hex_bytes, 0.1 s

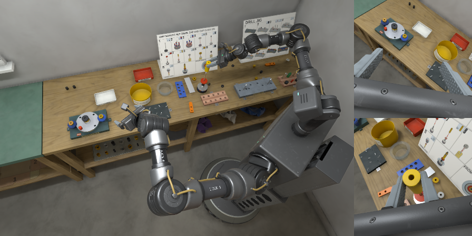R 245 976 926, -76 64 12, 15 0 99, 28. L -196 834 463, -56 65 52, 69 0 72, 108. Base. Camera 1244, 4 88 48, 100 -4 0

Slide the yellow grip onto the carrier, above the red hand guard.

78D80385B800800800FFF800800800800800800056800800800
